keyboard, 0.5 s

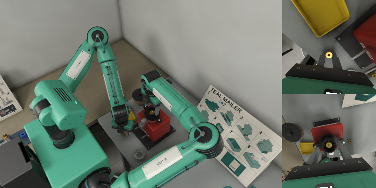R 10 936 704, 0 100 -1, 60 -1 -80, 66. L -147 1116 665, 0 100 0, 96 0 -27, 23. Base. Camera 1142, -4 76 65, 100 5 0

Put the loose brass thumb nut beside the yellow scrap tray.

R> a1 L> a1 f13 x22
